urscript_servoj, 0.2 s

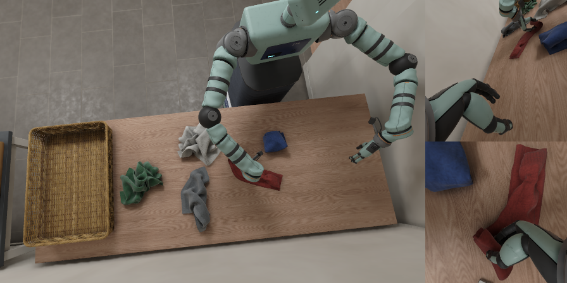R joints 84 52 -87 69 133 -108 46, 499 -274 38, -77 -30 -56, 52 22 -83, 8, tips 14 31 103, 18 50 104, 3 51 104. L joints 72 63 -52 83 114 -70 0, 608 226 150, 0 0 -100, -64 77 0, 46, tips 13 -10 105, 18 -69 106, 3 -69 106. Torso joints 211. Base. Camera 620 -420 1186, -19 3 -98, 22 98 -1
servoj([1.4656, 0.8997, -1.5112, 1.2040, 2.3231, -1.8820, 0.8013]) # right
rq_move(231) # right
set_thumb([0.014, 0.031, 0.103]) # right
set_index([0.018, 0.050, 0.104]) # right
set_middle([0.003, 0.051, 0.104]) # right
servoj([1.2615, 1.1014, -0.9158, 1.4525, 1.9920, -1.2247, 0.0083]) # left
rq_move(111) # left
set_thumb([0.013, -0.010, 0.105]) # left
set_index([0.018, -0.069, 0.106]) # left
set_middle([0.003, -0.069, 0.106]) # left
set_torso([0.211])
set_base([0.000, 0.000, 0.0000])

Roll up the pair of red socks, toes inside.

servoj([1.4834, 0.8008, -1.5518, 1.0556, 2.4068, -1.9944, 0.8023]) # right
rq_move(255) # right
set_thumb([0.014, 0.037, 0.101]) # right
set_index([0.017, 0.046, 0.103]) # right
set_middle([0.003, 0.050, 0.104]) # right
servoj([1.2610, 1.1024, -0.9154, 1.4543, 1.9925, -1.2243, 0.0088]) # left
rq_move(110) # left
set_thumb([0.013, -0.010, 0.104]) # left
set_middle([0.003, -0.069, 0.105]) # left
